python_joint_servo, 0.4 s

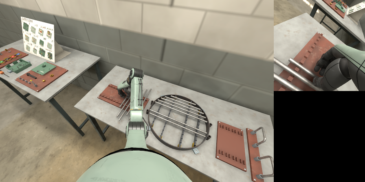R joints 3 34 78 25 -98 -56, 697 50 48, -8 -13 -99, 50 85 -15, 14, tips 19 40 148, 31 73 149, 8 73 150, -13 49 80. Torso joints 616. Head -3 49. Camera 108 -5 774, 66 -4 -75, -6 -100 0
arm.servo_j([0.058, 0.601, 1.365, 0.440, -1.713, -0.985])
arm.gripper.move(0.014)
arm.move_thumb(0.019, 0.040, 0.148)
arm.move_index(0.031, 0.073, 0.149)
arm.move_middle(0.008, 0.073, 0.150)
arm.move_ring(-0.013, 0.049, 0.080)
torso.move(0.616)
head.move(-0.056, 0.849)

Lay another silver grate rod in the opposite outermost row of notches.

arm.servo_j([0.058, 0.591, 1.344, 0.438, -1.685, -0.997])
arm.gripper.move(0.009)
arm.move_thumb(0.019, 0.040, 0.149)
arm.move_index(0.031, 0.070, 0.150)
arm.move_middle(0.008, 0.068, 0.150)
